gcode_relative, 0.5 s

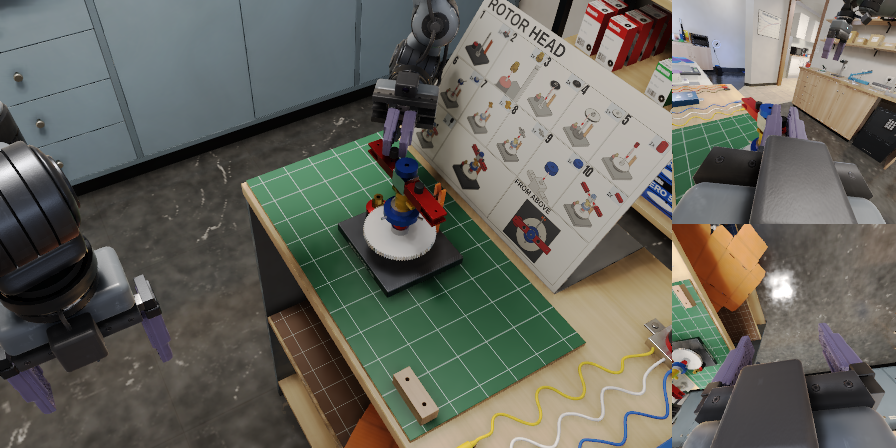R 313 -168 1127, 0 0 -100, 0 -100 0, 94. L 109 273 1047, 76 -65 3, -65 -76 0, 11. Base. Camera 644 -109 1619, -58 31 -75, 48 88 0

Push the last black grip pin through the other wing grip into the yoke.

T2 G91 G1 X0.0 Y-0.1 Z-3.7 A0.0 B0.0 C0.0 S0.0
